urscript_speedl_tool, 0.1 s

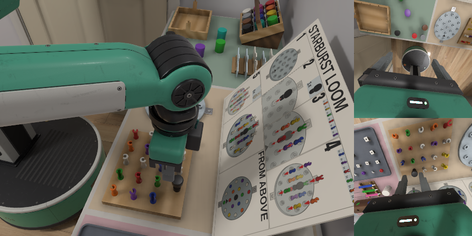R 5 398 252, -1 100 1, 18 0 98, 33. L -45 183 738, 0 100 0, -22 0 -98, 110. Camera 1302, 3 73 68, 100 -4 0

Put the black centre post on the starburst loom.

speedl(in_tool([-0.021, 0.000, 0.075, 0.00, 0.00, 0.00]), a=5) # right
rq_move(179) # right
speedl(in_tool([0.000, -0.001, 0.000, 0.00, 0.00, 0.00]), a=5) # left
rq_move(0) # left
